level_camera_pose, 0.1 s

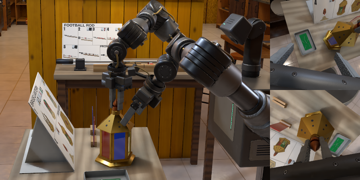R -55 522 1567, 0 100 1, 76 0 -65, 25. L 4 495 1384, -49 85 21, 40 0 92, 110. Camera 1559, 1 28 96, 100 -3 0
R486631642500600501576500435025 L501624596451585521540500592110

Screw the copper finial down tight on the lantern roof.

R486630641500600500540500408040 L501624596451584521540500592110
